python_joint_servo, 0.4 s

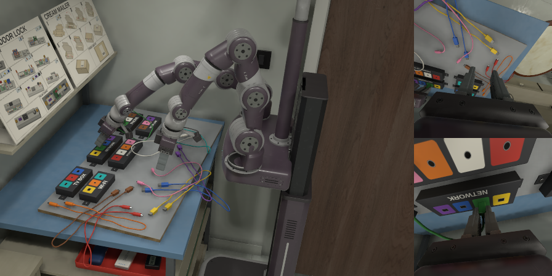R joints -21 64 5 61 -30 25 51, 672 -3 74, 51 -3 -86, 8 100 2, 15. L joints 17 -1 9 140 9 20 -20, 331 262 203, 24 2 -97, -9 100 0, 36. Torso joints 752. Base. Camera -19 1512 1074, 14 -85 -51, -98 -19 6
right.servo_j([-0.366, 1.110, 0.089, 1.062, -0.524, 0.433, 0.884])
right.gripper.move(0.015)
left.servo_j([0.301, -0.024, 0.150, 2.436, 0.155, 0.345, -0.348])
left.gripper.move(0.036)
torso.move(0.752)
base.move(0.000, 0.000, 0.000)

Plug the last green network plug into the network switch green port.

right.servo_j([-0.367, 1.126, 0.086, 1.051, -0.514, 0.451, 0.875])
right.gripper.move(0.005)
left.servo_j([0.300, -0.024, 0.148, 2.433, 0.152, 0.350, -0.343])
